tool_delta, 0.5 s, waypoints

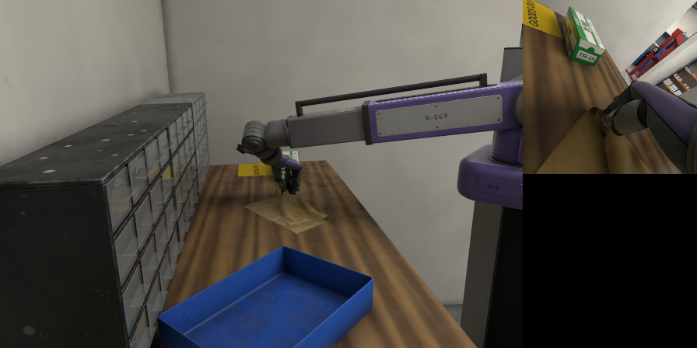R 63 390 1173, 8 99 7, 73 -11 67, 0, tips 17 46 122, 21 60 122, 3 50 124, -13 48 120, -28 50 106. Camera 423, -1 28 96, 100 3 0

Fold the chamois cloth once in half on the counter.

R500502509500500500500t499509496i500497499m501496498r500502500l500502500
